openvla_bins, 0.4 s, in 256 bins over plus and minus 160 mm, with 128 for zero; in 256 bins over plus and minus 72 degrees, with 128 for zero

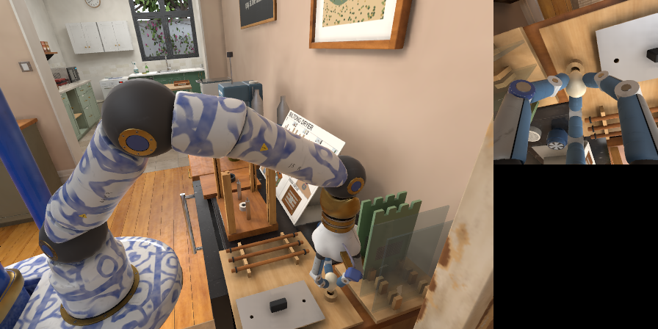R 184 245 546, 7 89 44, -86 -17 48, 20, tips 0 -18 146, 16 9 146, -16 9 146. Base. Camera 539, -6 -90 -44

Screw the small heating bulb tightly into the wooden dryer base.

99 86 137 127 118 122 9 128 128 128 128 128 128 128 128 128 128 128 128
